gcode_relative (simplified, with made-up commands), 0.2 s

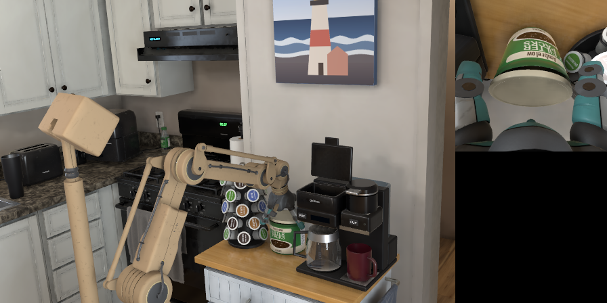R 708 -44 1018, 34 7 -94, 27 95 17, 133, tips 0 -86 116, 74 43 117, -74 43 116. Camera -832 -1015 1737, 76 60 -25, 61 -79 -6

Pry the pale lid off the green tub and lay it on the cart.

G91 G1 X4.4 Y1.7 Z-2.0 A-0.9 B4.2 C0.4 S132.8
